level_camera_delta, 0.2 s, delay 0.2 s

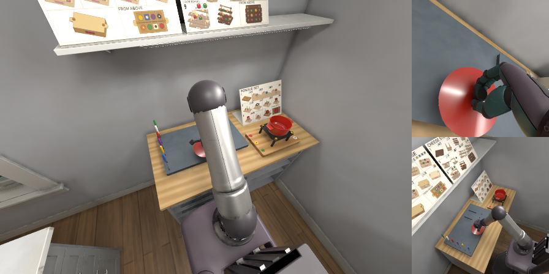R -9 735 557, 0 100 0, -24 0 97, 18, tips 15 29 124, 24 62 125, 5 63 125, -10 42 56, -22 41 51. Base. Camera 832, 0 76 65, 100 0 0

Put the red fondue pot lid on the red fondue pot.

R594464525500518501485t502522492i498489496m500489495r500500500l500500500
